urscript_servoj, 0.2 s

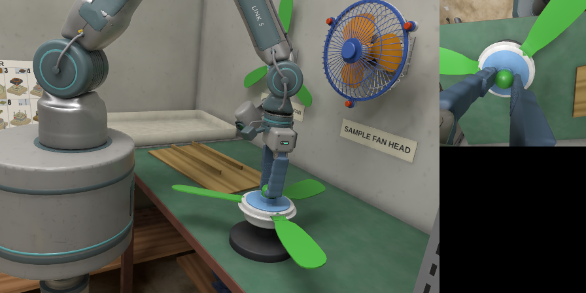R joints 27 30 119 0 31 -17, 446 -216 140, -1 0 -100, 18 98 0, 32. Torso joints 255. Camera 34 -916 481, 36 88 -31, 93 -34 10
servoj([0.4791, 0.5319, 2.0693, -0.0018, 0.5425, -0.2997])
rq_move(165)
set_torso([0.255])

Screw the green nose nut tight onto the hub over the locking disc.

servoj([0.4773, 0.5389, 2.0519, -0.0118, 0.5449, 0.1993])
rq_move(254)
